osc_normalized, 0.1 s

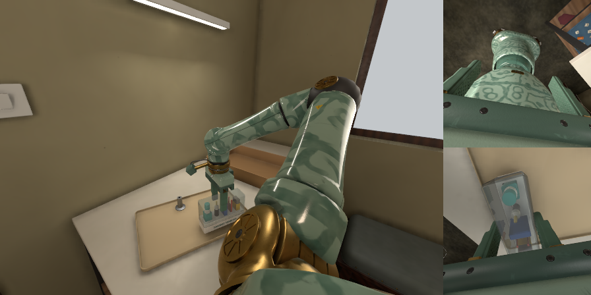R 243 -565 95, 0 0 -100, 60 -80 0, 51. L 325 35 236, -12 -1 -99, 0 -100 1, 110. Base. Head -81 21. Camera 157 -92 470, 15 -92 -36, -99 -16 0

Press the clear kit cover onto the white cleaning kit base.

[0.002, -0.001, -0.011, 0.000, 0.000, 0.000, 0.23, 0.000, 0.000, 0.000, 0.000, 0.000, 0.000, -1.00, 0.000, 0.000, 0.000, 0.000, 0.000]
